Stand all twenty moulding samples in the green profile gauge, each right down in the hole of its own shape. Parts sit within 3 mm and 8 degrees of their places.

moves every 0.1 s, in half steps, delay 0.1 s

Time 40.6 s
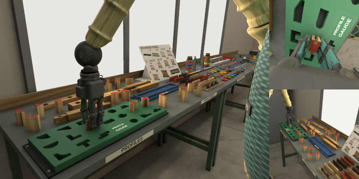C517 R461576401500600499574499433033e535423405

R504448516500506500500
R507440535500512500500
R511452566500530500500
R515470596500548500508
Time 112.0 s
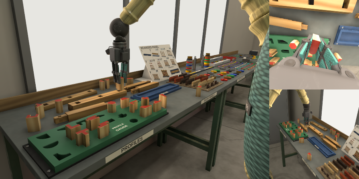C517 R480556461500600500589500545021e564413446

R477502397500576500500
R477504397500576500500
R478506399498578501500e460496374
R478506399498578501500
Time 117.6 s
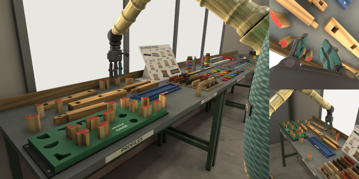C517 R469566539500600499456499410049e534447462

R495510604503522501500e488568556
R495508588501514502500e496562554
R498506562e500546540
R499504537e501528524
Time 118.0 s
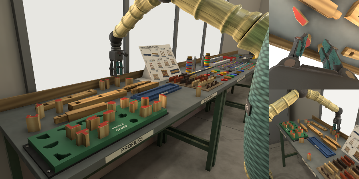C517 R468569561500600499442499418049e532461473

R498500514502500499500e501512511
hold
hold
hold
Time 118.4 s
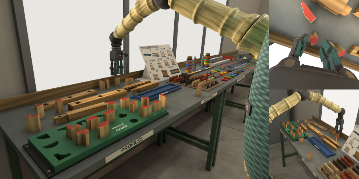C517 R468569564500600500442500418049e532463475

hold
R500512500
R503526501501498502500
R503540501
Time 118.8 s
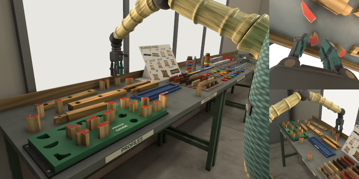C517 R468571564500600500442500418049e532463475

R503546501
R503538501
R500524500
R499508498
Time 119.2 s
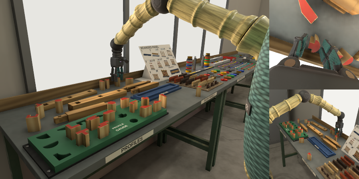C517 R468581565500600500443500418049e531468477

hold
hold
hold
R502500499500500500477
hold
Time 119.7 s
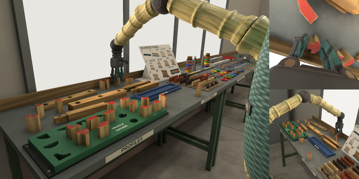C517 R468581565499600500443500418049e531468477

R499498498
hold
R499494498500500500491
R502480499
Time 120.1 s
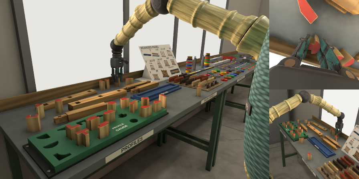C517 R468581565500600500443500418031e531468477

R502460499
R500432496
R501412488
R505416457499496498500e509436455
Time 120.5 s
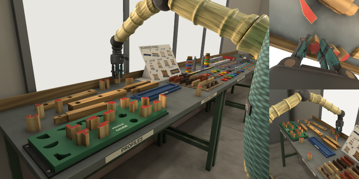C517 R468570564499600500443500418031e534460474

R507434422499490498500
R507456395502480499500
R508474384499472498500
R511488380499466498500
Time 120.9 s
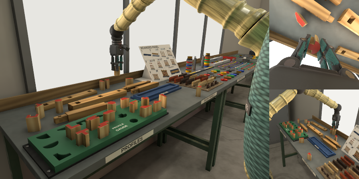C517 R470558546499600501452500412031e536442459

R511496380499462498500
R511496380499460498500
R510496378497458499500e522448442
R511498380497458499500e521452444
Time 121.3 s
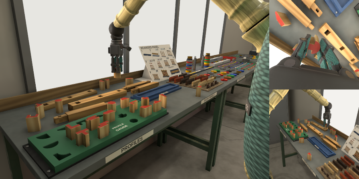C517 R472556520500600501480501402031e542428446

R508500379499460498500e524456450
R508502379499460498500e526460453
R511502380499460498500e526464453
R509502381498460501500e525466456
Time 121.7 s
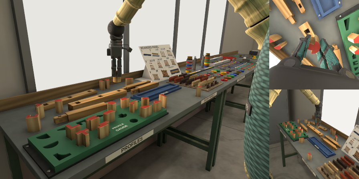C517 R475556493500600501511501401031e547419434

R508504379498460501500
R509504381499460498500
R509504381499460498500
R509506381497460499500
